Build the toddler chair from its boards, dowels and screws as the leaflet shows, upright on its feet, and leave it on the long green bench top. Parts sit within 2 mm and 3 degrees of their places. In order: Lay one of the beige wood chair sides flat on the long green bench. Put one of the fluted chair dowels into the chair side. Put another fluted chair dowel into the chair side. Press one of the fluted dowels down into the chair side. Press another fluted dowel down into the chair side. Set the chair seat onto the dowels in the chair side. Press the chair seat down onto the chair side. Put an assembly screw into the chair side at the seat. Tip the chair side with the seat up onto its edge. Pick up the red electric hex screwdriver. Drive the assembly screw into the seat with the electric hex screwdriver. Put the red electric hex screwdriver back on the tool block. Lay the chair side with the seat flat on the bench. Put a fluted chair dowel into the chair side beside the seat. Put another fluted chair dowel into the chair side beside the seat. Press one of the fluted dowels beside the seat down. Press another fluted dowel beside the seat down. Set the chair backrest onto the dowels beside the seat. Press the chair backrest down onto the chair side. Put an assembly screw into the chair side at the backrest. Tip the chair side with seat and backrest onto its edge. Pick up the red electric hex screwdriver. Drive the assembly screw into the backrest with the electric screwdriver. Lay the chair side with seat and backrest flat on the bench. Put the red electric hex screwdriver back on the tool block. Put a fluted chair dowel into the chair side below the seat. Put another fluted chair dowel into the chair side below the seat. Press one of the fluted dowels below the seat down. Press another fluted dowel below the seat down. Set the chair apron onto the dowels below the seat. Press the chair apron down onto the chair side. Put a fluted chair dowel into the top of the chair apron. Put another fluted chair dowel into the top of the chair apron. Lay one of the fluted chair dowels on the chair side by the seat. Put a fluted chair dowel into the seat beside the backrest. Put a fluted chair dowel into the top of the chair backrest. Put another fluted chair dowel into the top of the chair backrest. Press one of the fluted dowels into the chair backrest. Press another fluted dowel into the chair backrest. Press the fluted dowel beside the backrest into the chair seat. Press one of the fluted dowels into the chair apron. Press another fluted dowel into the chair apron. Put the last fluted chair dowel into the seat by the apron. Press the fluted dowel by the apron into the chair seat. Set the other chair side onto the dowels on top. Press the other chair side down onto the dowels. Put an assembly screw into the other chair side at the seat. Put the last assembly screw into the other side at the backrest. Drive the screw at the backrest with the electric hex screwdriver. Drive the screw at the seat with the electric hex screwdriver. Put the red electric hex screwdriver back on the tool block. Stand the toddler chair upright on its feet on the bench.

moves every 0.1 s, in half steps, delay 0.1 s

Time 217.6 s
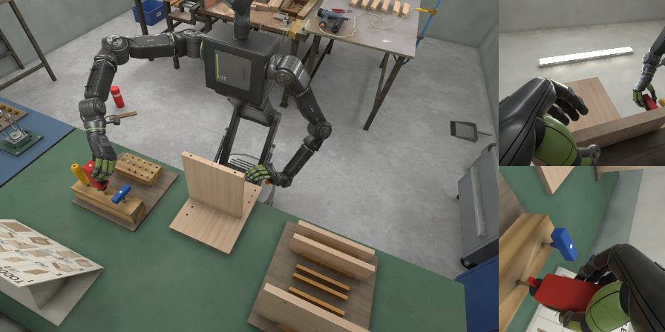C551 R380698394459574446584507446038t521517625i521569626m504570626r487571622l472568610e380645504 L512745431411500454500600500042t515482624i521425625m504424625r487425621l472423609e594718485

hold
hold
R501496503t498517497i499492498m500493497r500498500l500499500
Rt499506499i500497499m500498499r500499500
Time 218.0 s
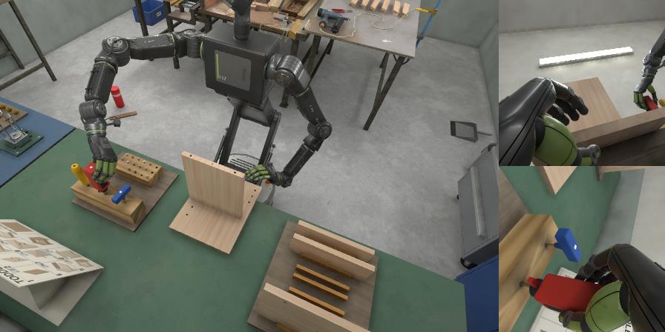C551 R381699394459574447584507446038t521517625i521569626m504570626r487571622l472568610e380645504 L513745431411500454500600500042t515482624i521425625m504424625r487425621l472423609e594718485

Rt500499500i500501500m500501500r500501500l500501500
Rt500497500i500503500m500503500r500504500l500504500
Rt499495500i500505500m500505500r500506500l500506500
Rt496486499i500518499m500517500r500515500l499520500
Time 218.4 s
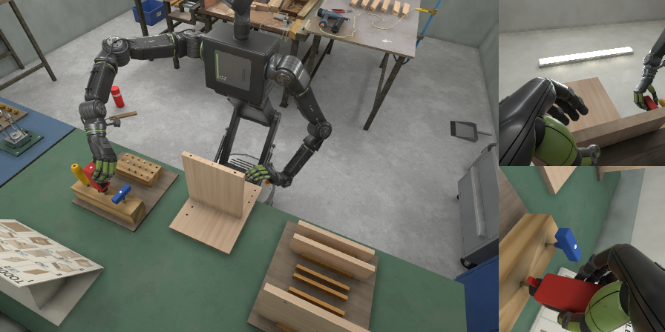C551 R380699394459574447584507446042t522514625i521571626m504572626r487572622l472569610e380645504 L513745431411500454500600500042t515482624i521425625m504424625r487425621l472423609e594718485

R501500503t495489500m500515500r501514500l500517500
Rt495495500i500511500r501510499l502510499
Rt497501500i500503500l501504499
hold
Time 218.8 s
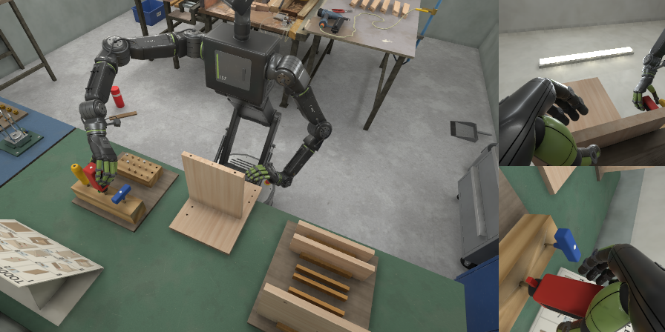C551 R381699394459574447584507446070t517503625i521588625m504588626r487588622l472588610e380645504 L513745431411500454500600500042t515482624i521425625m504424625r487425621l472423609e594718485

Ri500499500
Rt499501500
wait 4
R502492505
R510460517
R520426530e494446532
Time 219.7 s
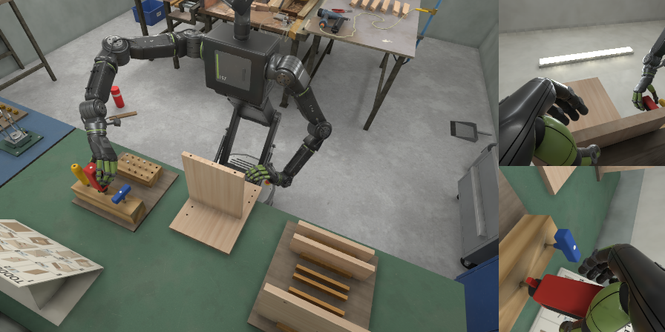C551 R381698395459574447584507446068t515505625i521588625m504588625r487589621l472590609e380645504 L513745431411500454500600500042t515482624i521425625m504424625r487425621l472423609e594718485

R528410537e497434535
R527418535
R517448522
hold
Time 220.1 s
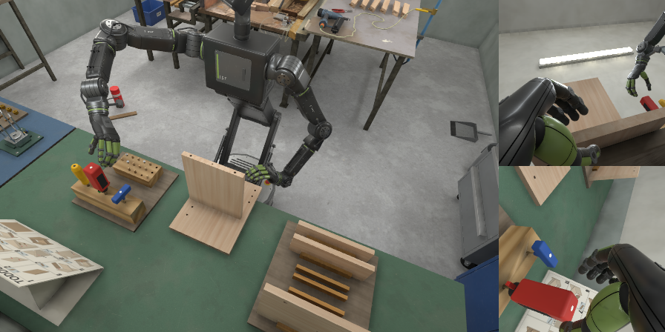C551 R386681402459574446584507446068t515505625i521588625m504588625r487589621l472590609e379633511 L513745431411500454500600500042t515482624i521425625m504424625r487425621l472423609e594718485

hold
hold
hold
Lt500503501i499496501m500505498r501501500
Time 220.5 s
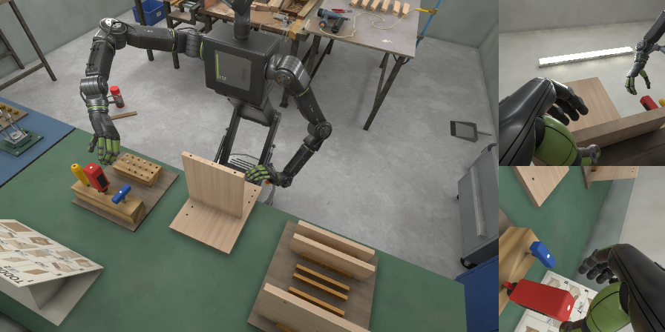C551 R386681402459574447584507446068t515505625i521588625m504588625r487589621l472590609e379632512 L512745431411500454500600500042t515482624i521425625m504424625r487425621l472423609e594718485

R501496503 Lt499512502i497486502m501520487r501512495l501506499
Lt500522501i496476500m501527471r502532475l504524492
Lt500525498i495476497m502524457r502533455l507538470
Lt501518497r502518458l505529455
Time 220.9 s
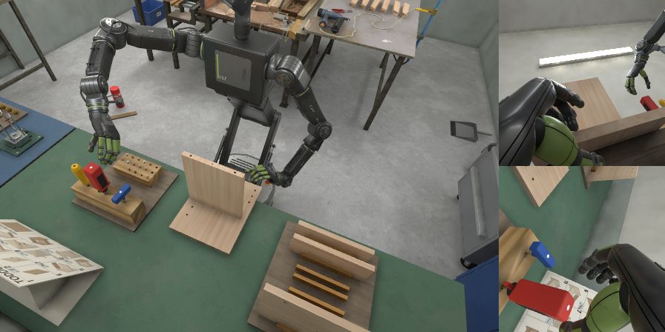C551 R386680402459574447584507446068t515505625i521588625m504588625r487589621l472590609e379632512 L513745431411500454500600500057t515499626i518404627m505450602r488450605l475441604e594718485

Lm501503482r501504475l502512465
Lt500503499m501500493l500500482
Lm500500496l500499496
L501490503r500500498l500499497
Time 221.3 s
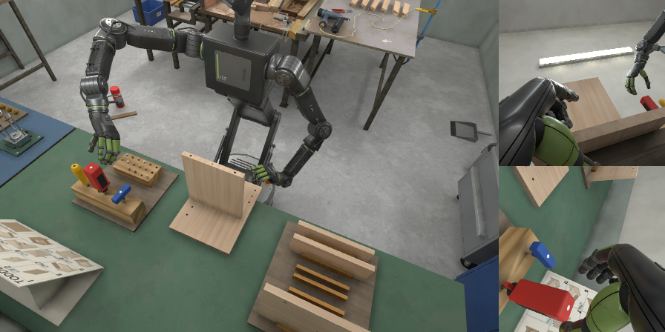C551 R386680402459574447584507446068t515505625i521588625m504588625r487589621l472590609e379632512 L513745431411500454500600500071t515512623i515395624m506456575r490461570l479462562e594718485

L510454506r500500498
L520414510r500500498
L523396513
L523392513r500499499
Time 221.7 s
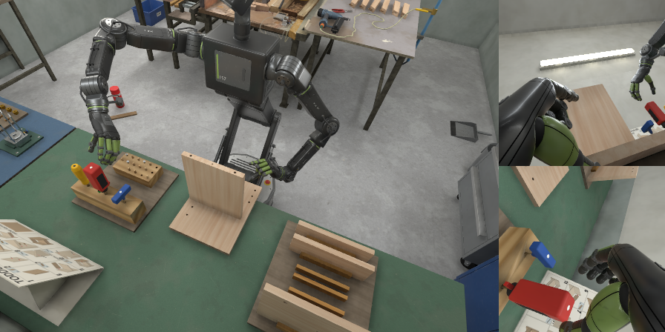C551 R386680402459574447584507446068t515505625i521588625m504588625r487589621l472590609e379632512 L515733432411500454500600500071t515512623i515395624m506457574r490461568l479461560e601712486

L523392512
L523392512r500499499
L523392512499498502500
L522392511
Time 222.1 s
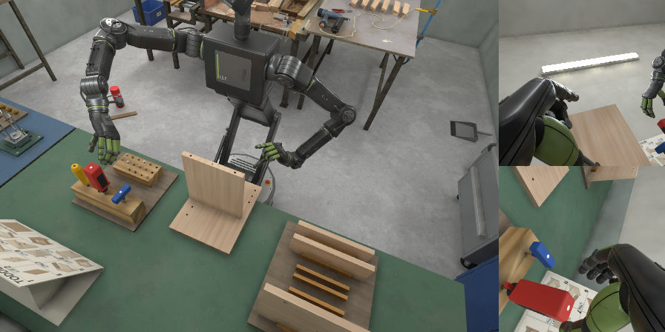C551 R386680402459574447584507446068t515505625i521588625m504588625r487589621l472590609e379632512 L520710435411501454501600501071t515512623i515395624m506457574r490460567l478461560e615696486

L512392507e533404466
L494396500
L460416482
L437442468
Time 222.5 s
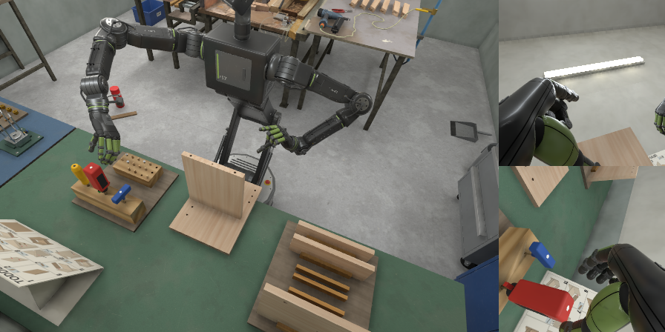C551 R387680402459574447584507446068t515505625i521588625m504588625r487589621l472590609e379632512 L520688435411501454501600501071t515512623i515395624m506457574r490460566l478461560e623676479

L455468478
L483488493
hold
hold
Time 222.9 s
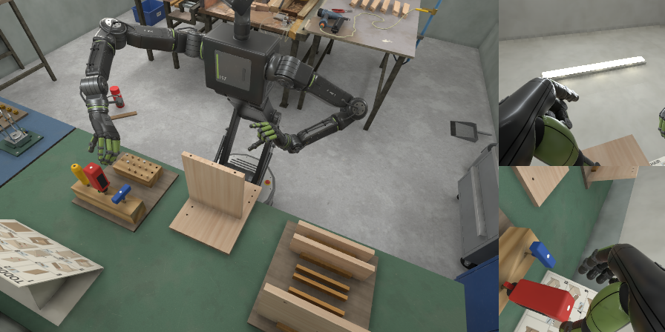C551 R386680402459574447584507446068t515505625i521588625m504588625r487589621l472590609e379632512 L512683431411500454500600500071t515512623i515395624m506457574r490460566l478461560e620682478

hold
L498500499
L494500498501502496500
L489502496503504493500
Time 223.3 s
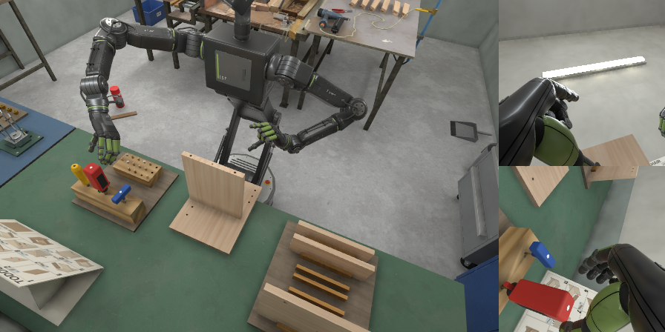C551 R386680402459574447584507446068t515505625i521588625m504588625r487589621l472590609e379632512 L512683431411501454500600501071t515512623i515395624m506457574r490460566l478461560e620683478

L482504491504508489500
L476504486508508486500
L473506483510510480500
L471510482512510477500
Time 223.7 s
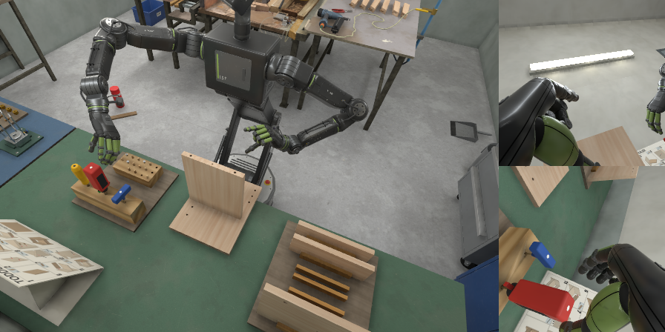C551 R387680402459574447584507446068t515505625i521588625m504588625r487589621l472590609e379632512 L508685428409511460510599505071t515512623i515395624m506457574r490460566l478461560e619681475

L470512477515510474500
L471512475518510471500
L474512472518508466500
L480512470519504464500
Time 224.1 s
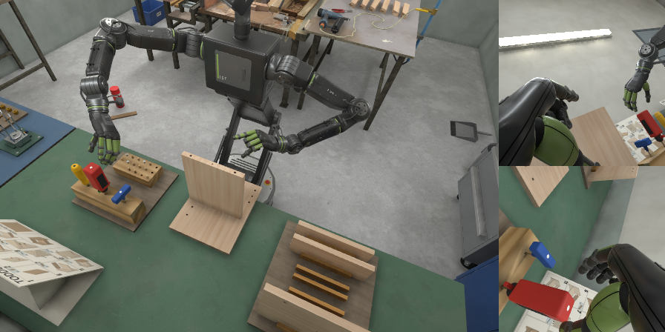C551 R386680402459574447584507446068t515505625i521588625m504588625r487589621l472590609e379632512 L501689423411534470531594515071t515512623i515395624m506457574r490460566l478461560e619677468

L486512466522500461500
L495512464523498460500
L507508462523492460500
L518504460523486458500e500470485
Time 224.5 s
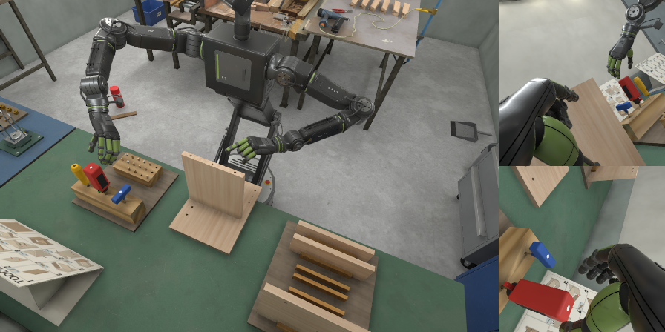C551 R386680402459574447584507446068t515505625i521588625m504588625r487589621l472590609e379632512 L500693416425562478556578529071t515512623i515395624m506457574r490460566l478461560e618671462

L530502463525482458500
L544496461523476460500
L553488465523472460500e504460495
L562482469522468461500e504454495
